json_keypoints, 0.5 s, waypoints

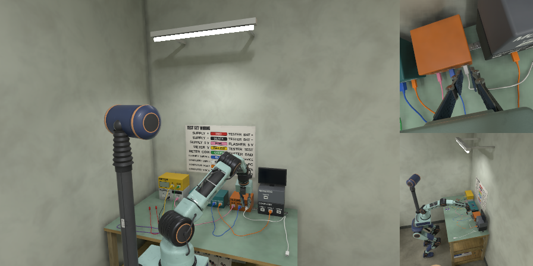R 744 -128 810, 38 0 -93, -1 -100 0, 22. Base. Camera -753 -421 1510, 92 37 -15, 37 -93 -3
{"arm": {"points": [698.9, -127.5, 921.7, 744.2, -106.9, 810.5, 743.8, -149.0, 810.5]}, "base": [0.0, 0.0, 0.000]}

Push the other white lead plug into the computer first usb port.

{"arm": {"points": [631.9, -148.7, 945.3, 680.7, -156.8, 833.9, 656.7, -191.4, 833.9]}}
